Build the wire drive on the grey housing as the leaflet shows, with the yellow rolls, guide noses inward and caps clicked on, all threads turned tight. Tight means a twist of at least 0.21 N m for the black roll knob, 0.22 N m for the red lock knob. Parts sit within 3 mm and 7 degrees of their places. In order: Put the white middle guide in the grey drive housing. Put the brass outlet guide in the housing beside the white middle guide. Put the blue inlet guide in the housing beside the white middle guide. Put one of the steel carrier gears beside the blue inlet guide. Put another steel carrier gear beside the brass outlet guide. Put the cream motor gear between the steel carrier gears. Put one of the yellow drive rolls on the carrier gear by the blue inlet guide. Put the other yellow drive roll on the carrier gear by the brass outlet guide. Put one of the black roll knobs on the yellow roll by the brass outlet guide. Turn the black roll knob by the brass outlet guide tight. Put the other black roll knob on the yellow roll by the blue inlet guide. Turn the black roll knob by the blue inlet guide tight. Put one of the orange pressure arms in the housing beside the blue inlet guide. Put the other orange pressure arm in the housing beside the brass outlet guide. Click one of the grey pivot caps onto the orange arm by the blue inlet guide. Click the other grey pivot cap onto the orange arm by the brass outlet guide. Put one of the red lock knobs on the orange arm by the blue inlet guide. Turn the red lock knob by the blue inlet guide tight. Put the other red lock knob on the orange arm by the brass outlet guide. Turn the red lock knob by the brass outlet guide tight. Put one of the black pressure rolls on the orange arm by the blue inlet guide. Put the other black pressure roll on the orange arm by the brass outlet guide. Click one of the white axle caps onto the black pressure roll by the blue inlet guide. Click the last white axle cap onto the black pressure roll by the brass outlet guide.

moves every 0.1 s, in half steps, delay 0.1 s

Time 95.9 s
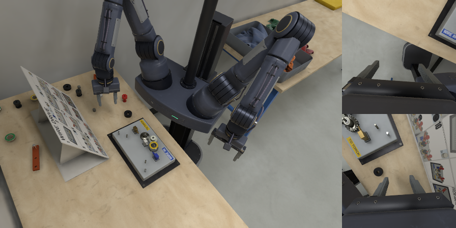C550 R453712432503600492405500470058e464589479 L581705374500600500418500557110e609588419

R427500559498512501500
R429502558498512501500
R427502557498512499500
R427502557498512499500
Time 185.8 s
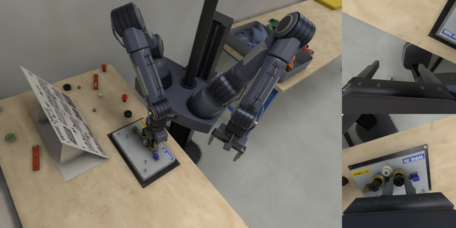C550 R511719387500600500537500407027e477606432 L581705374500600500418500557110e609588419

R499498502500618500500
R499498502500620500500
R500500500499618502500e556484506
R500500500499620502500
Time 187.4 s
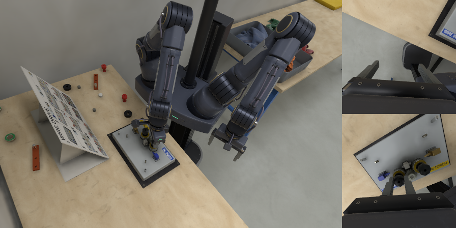C550 R511719387500600500484500599027e517601438 L581705374500600500418500557110e609588419

R498500501500528500500
hold
hold
R498500501499494502510
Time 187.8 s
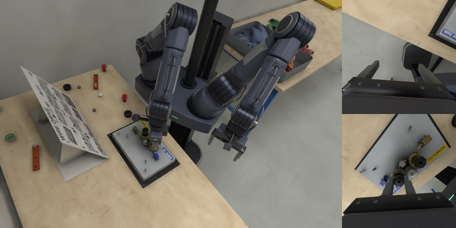C550 R511719387500600500506500600027e521602438 L581705374500600500418500557110e609588419

R498500501499480502500
R498500501500442500500
R498500501500406500500
R498500501500386500500
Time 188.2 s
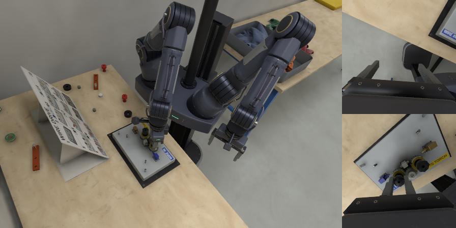C550 R511719387500600500480500598027e519601438 L581705374500600500418500557110e609588419

R498500501500380500500
R498500501500376500500
R498500501500378500500
R499498502500378500500e453498492
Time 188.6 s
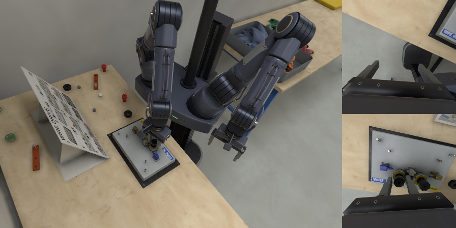C550 R511719386500600500414500551037e509600436 L581705374500600500418500557110e609588419

R501498504500382500500
R501498504500382500500
R499500504500382500500
R499498502500382500500
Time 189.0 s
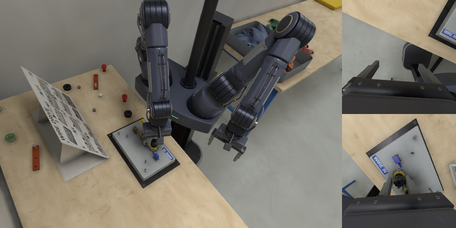C550 R511719386500600500405500469037e499600435 L581705374500600500418500557110e609588419

R499498502500382500500
R499498502500382500500
R499500504500384500500
R499500504500384500500
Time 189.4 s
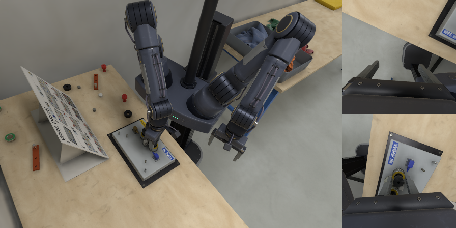C550 R511719386500600500459500409037e488601433 L581705374500600500418500557110e609588419

R499500504500382500500
R501498502500384500500
R501498502500382500500e462518494
R499500502500382500500
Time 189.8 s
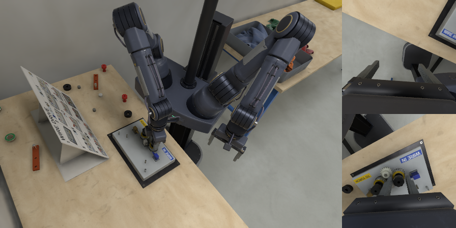C550 R511719386500600500541500409037e478605432 L581705374500600500418500557110e609588419

R499500504500384500500
R499498502501382498500
R499498504501392498483
R499500502498436499500
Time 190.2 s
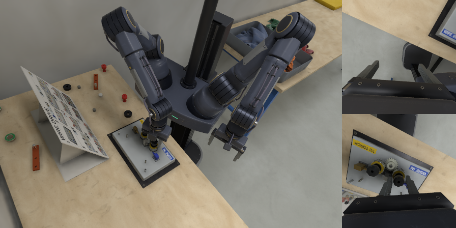C550 R511719386500600501595500468037e470610430 L581705374500600500418500557110e609588419

R499500502498488499500
R501500502500550500500
R499498502500594500500
R499498502500616500500
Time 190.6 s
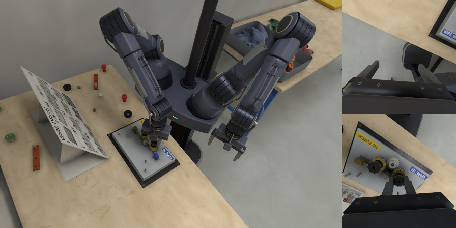C550 R511719386500600500593500464028e469611430 L581705374500600500418500557110e609588419

R501500502500618500500
R501500502500616500490
R501500502500618500500
R501500502500618500500e552478507
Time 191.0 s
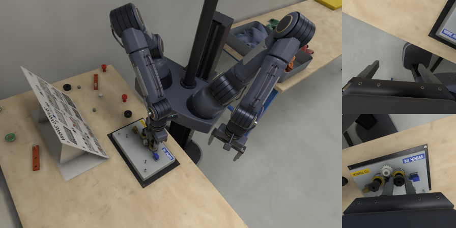C550 R511719387500600500536500407028e476606432 L581705374500600500418500557110e609588419

R501500502500618500500
R501500502500618500500
R502500501500618500500
R502500501500620500500
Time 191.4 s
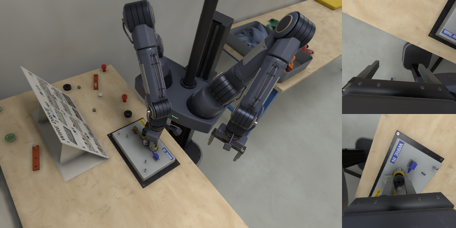C550 R511719387500600500455500411027e486602433 L581705374500600500418500557110e609588419

R500500500500616500500
R500500500500616500500
R500500500500616500500
R500500500500618500500
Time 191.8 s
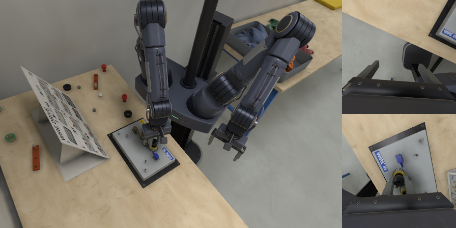C550 R511719387500600500404500473027e496600435 L581705374500600500418500557110e609588419

R500500500500620500500
R500500500500618500500
R498500499500618500500
R498500499500618500500
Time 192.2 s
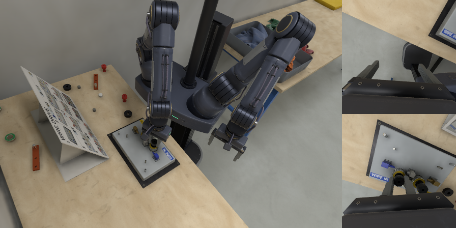C550 R511719387500600500416500554027e506599436 L581705374500600500418500557110e609588419

R498500499500620500500
R498500499500620500500e563514506
R498500501500608500500
R498500501500570500500
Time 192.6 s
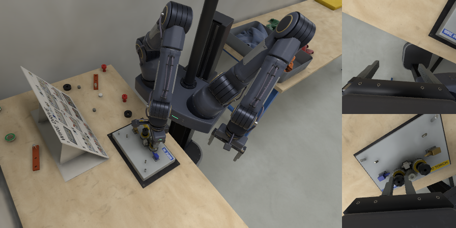C550 R511719387500600500485500599027e517601437 L581705374500600500418500557110e609588419

hold
hold
hold
R498500501499494502510
R498500501499482502500
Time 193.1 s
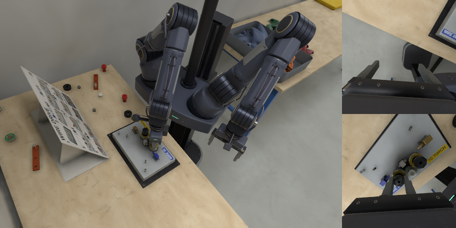C550 R511719387501600500505500600027e522602438 L581705374500600500418500557110e609588419

R498500501500444500500
R498500501500406500500
R499500502500386500500
R499498502500384500500
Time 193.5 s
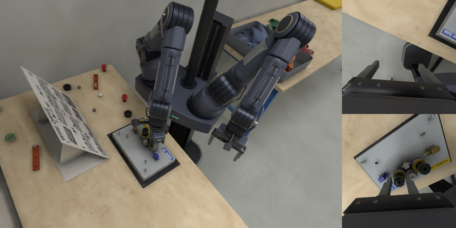C550 R511719386500600500469500595037e517601437 L581705374500600500418500557110e609588419

R499498502500382500500
R499498504500384500500
R499498504500382500500
R499498504500384500500
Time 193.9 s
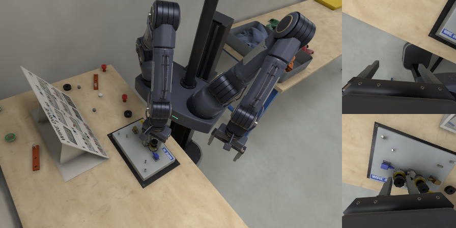C550 R511719386500600500409500540037e506600436 L581705374500600500418500557110e609588419

R499500502500382500500
R499500502500382500500
R499498502500380500500
R499498504500382500500
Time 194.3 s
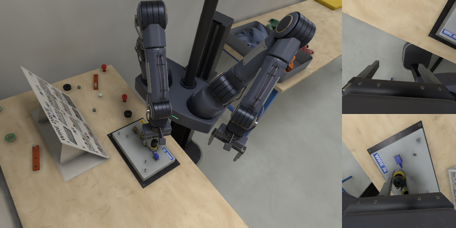C550 R511719386500600500408500460037e495600434 L581705374500600500418500557110e609588419

R501498504500382500500
R501500504500382500500e460512494
R499500502500384500500
R499500502500384500500
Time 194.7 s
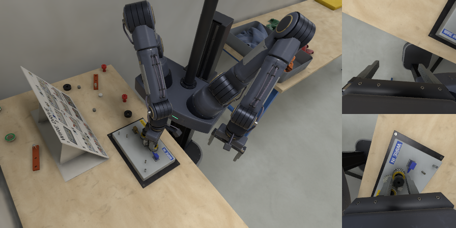C550 R511719386500600500470500405037e486603433 L581705374500600500418500557110e609588419

R499498502500384500500
R499498504499382498500
R499498504501384498500
R499500504500382500500
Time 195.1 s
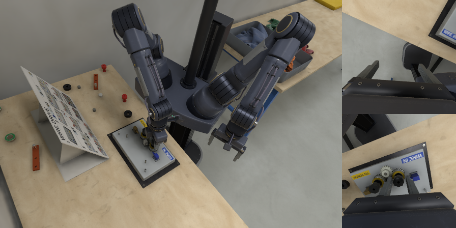C550 R511719386500600500549500413037e477606432 L581705374500600500418500557110e609588419

R501500502498382499500
R501500502500390500500
R499498502500430500500
hold
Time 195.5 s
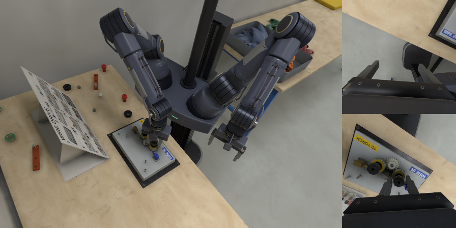C550 R511719387500600500597500478037e468611430 L581705374500600500418500557110e609588419

hold
R499500504500500500500
hold
hold
R499498502500506500482
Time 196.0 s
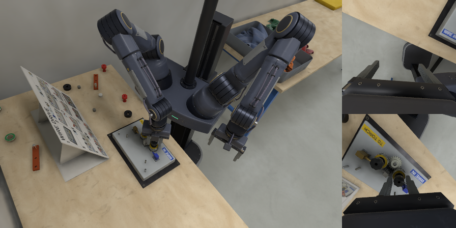C550 R511719386500600500599500490037e467612430 L581705374500600500418500557110e609588419

R501498502500518500500
R501498502500554500500
R499498502498592499500
R499498502498610499500
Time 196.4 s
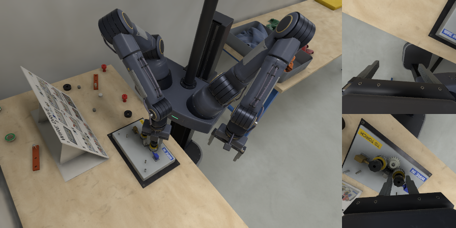C550 R511719387500600501596500473037e469611430 L581705374500600500418500557110e609588419

R499498502500614500500
R499498502500616500500e548476506
R499498502500614500500
R499498502500614500490
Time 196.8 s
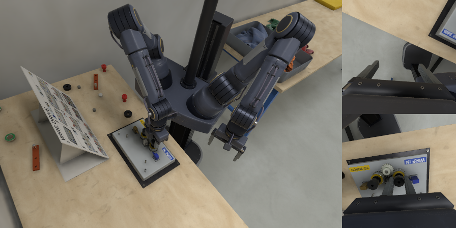C550 R511719387500600500547500412027e476606432 L581705374500600500418500557110e609588419

R499498502499616502500
R499498502499614502500
R499498502500616500500
R500498500500616500500
